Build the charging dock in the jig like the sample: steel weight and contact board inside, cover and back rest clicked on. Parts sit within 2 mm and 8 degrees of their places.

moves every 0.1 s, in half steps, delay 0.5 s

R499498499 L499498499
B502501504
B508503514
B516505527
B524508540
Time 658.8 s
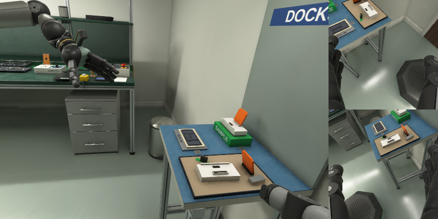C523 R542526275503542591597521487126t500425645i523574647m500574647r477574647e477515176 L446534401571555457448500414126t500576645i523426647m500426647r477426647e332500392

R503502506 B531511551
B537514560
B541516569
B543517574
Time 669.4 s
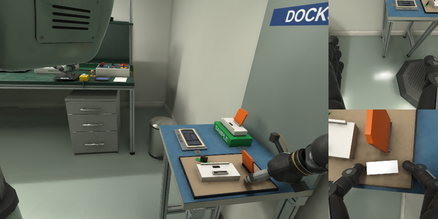C523 R580593361482582555595500531060t500460645i523603629m500538646r477603629e570473280 L399534450583555505506500400126t500576645i523426647m500426647r477426647e310501379

Rt500505500m500495500
Rt500501500m500499500
Rt500509498i500498502m500486497r500498502
Rt500522494i500494505m500468489r500494505
Rt500533488i500494505m500454478r500494505
Rt500528491i500494505m500462483r500494505
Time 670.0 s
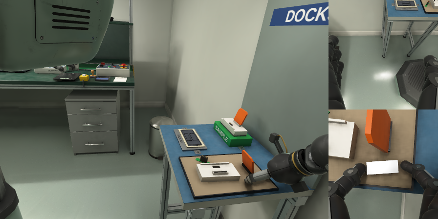C523 R580593361482582555595500531053t500464645i523603629m500534646r477603629e570473280 L399534450583555505506500400126t500576645i523426647m500426647r477426647e310501379

Rt500521494i500494505m500471489r500494505
Rt500514497i500493505m500480494r500493505
Rt500510499i500493505m500486497r500493505
Rt500508499i500493504m500488498r500493504
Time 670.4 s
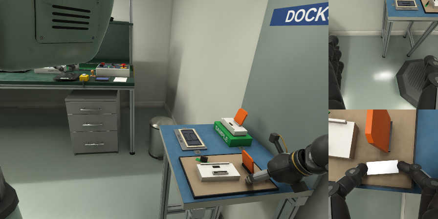C523 R580593361482582555595500531044t500467644i523599632m500529646r477599632e570473280 L399534450583555505506500400126t500576645i523426647m500426647r477426647e310501379

Rt500508499i500493504m500489498r500493504
Rt500507499i500493504m500490498r500493504
R499494499i500493504m500491498r500493504
R499486499t500506499
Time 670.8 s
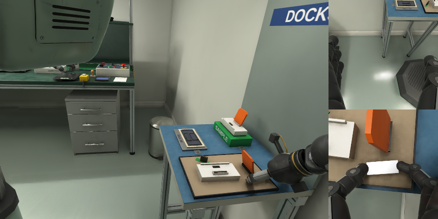C523 R580593361482582555595500531044t500467644i523592638m500529646r477592638e570473280 L399534450583555505506500400126t500576645i523426647m500426647r477426647e310501379

R499468501500498500500
R497448503
R496426504500498500500t500510498m500488497
R494408508500494500500
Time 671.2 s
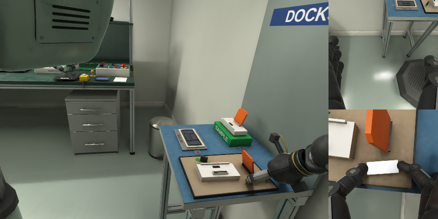C523 R580593361482582555595500531045t500466645i523584642m500529646r477584642e569472280 L399534450583555505506500400126t500576645i523426647m500426647r477426647e310501379

R490398515501490501500
R485398522501484501500
R481402532500478500500t500508499m500489498
R474410543499472501500
